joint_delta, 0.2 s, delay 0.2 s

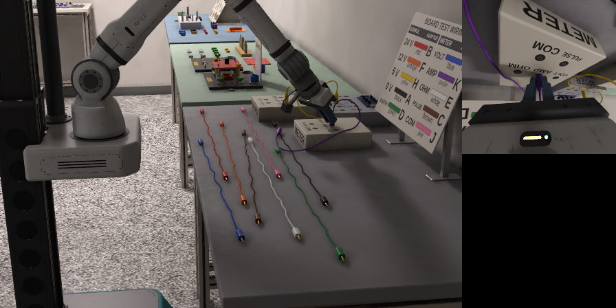R joints 9 37 103 77 24 -107, 716 -14 73, 56 31 -77, -48 88 0, 11. Torso joints 461. Base. Camera 218 -1826 590, 11 94 -32, 99 -12 -1

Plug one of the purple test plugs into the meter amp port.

R500502501515498484515 B500500500
